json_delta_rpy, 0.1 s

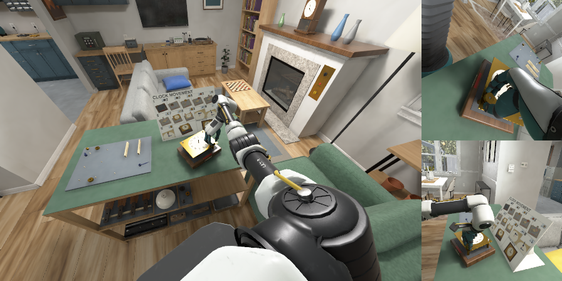R 514 -393 98, 0 0 -100, 4 100 0, 21, tips 15 28 125, 24 64 126, 6 64 125, -10 40 66, -22 39 59. Base. Head -35 46. Camera 59 -52 698, 57 -40 -72, -58 -81 0

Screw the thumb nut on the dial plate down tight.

{"arm": {"rotation": {"roll": -0.1, "pitch": -0.1, "yaw": -1.1}, "grip": 0.18, "index": {"index_x": 0.0, "index_y": -1.1, "index_z": 0.0}, "middle": {"middle_x": 0.0, "middle_y": -1.1, "middle_z": 0.0}}}
